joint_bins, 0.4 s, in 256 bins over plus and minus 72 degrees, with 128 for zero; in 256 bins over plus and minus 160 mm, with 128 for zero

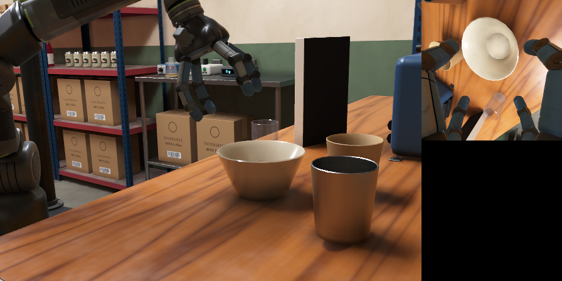R joints 54 42 102 73 125 -87 63, 574 22 1189, 43 6 -90, -77 54 -33, 120, tips 0 -68 147, 67 0 147, 0 67 147, -67 0 147. Camera 901 -701 1294, -44 87 -22, 90 44 -3

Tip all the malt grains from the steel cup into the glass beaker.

128 139 130 124 112 141 69 206 128 128 128 128 128 128 128 128 128 128 128 128
